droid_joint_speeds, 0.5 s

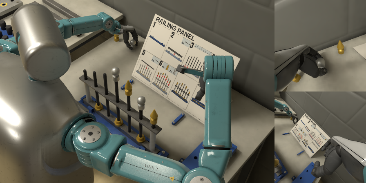R joints 105 78 -55 112 102 -88 24, 453 -333 352, -6 16 -98, 96 30 -1, 27, tips 16 18 106, 16 76 108, 6 44 74. L joints 85 21 -86 29 89 -33 24, 764 255 18, 8 -33 -94, -98 -20 -1, 20, tips 15 -28 125, 24 -62 126, 7 -62 126. Torso joints 217. Base. Camera -216 -690 1117, 50 47 -73, 68 -73 0

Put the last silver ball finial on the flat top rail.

[0.00, 0.00, 0.00, 0.00, 0.00, 0.00, 0.00, 0.71, 0.000, 0.000, 0.000, 0.000, 0.000, 0.000, 0.000, 0.000, 0.000, 0.00, 0.01, -0.01, 0.02, -0.01, 0.00, 0.02, 0.99, 0.002, -0.032, -0.008, -0.001, 0.017, -0.004, -0.001, 0.004, -0.005, 0.000, 0.000, 0.000, 0.000]
